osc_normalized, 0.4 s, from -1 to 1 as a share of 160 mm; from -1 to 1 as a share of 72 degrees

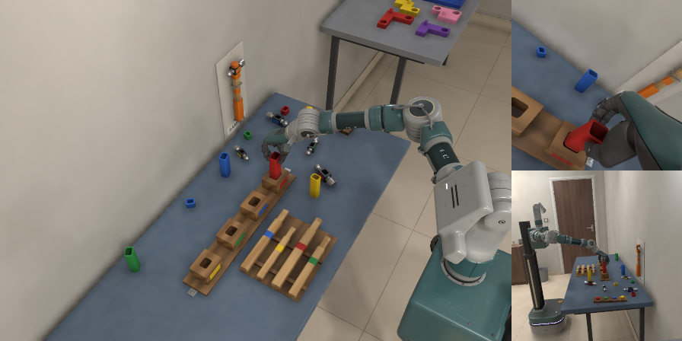R 684 -334 139, 2 0 -100, 100 2 2, 25, tips 15 27 124, 24 66 126, 7 66 125, -10 43 56, -22 42 51. Base. Camera 90 587 1304, 40 -54 -74, -83 -55 -4

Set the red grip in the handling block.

[-0.002, 0.003, -0.040, 0.000, 0.000, 0.000, 0.79, 0.000, 0.000, 0.000, 0.000, 0.000, 0.000, 0.000, 0.000, 0.000, 0.000, 0.000, 0.000, 0.000, 0.000, 0.000, 0.000, 0.000, 0.000]
